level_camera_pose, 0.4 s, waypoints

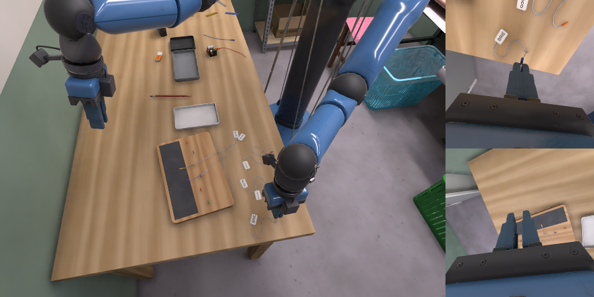R -287 432 348, -17 96 -22, -6 21 98, 14. L 150 643 199, 0 99 -15, 98 4 21, 2. Camera 739, 0 85 53, 100 0 0
R428608337483596478494521598014 L538661300500599485598504521002

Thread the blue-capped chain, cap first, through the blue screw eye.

R428607337483596479493520598014 L523651320496599488582510557000
